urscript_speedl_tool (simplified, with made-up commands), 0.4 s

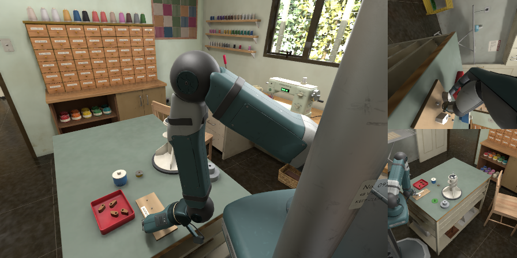R -127 607 449, -25 77 59, -94 -3 -35, 11, tips 15 28 124, 15 64 125, 7 44 75. Base. Camera 635, 1 46 89, 100 -2 0

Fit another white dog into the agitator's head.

speedl(in_tool([0.001, -0.001, 0.000, 0.00, 0.00, 0.00]), a=5)
rq_move(245)
set_thumb([0.000, 0.016, 0.001])
set_index([0.001, -0.009, 0.002])
set_middle([0.000, 0.000, 0.000])
set_base([0.000, 0.000, 0.000])
